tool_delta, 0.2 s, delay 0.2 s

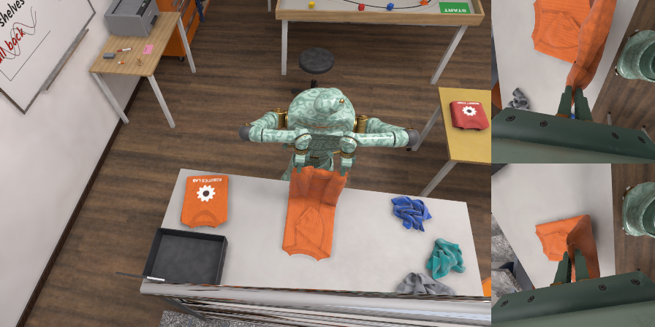R 153 1454 857, -5 95 -31, 17 31 93, 8. L 372 1444 820, -5 95 -30, 16 30 94, 8. Base. Camera 1766, -8 85 53, 100 9 0

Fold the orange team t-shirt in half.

R500506537485500500499 L500505538485500500497 B500500500
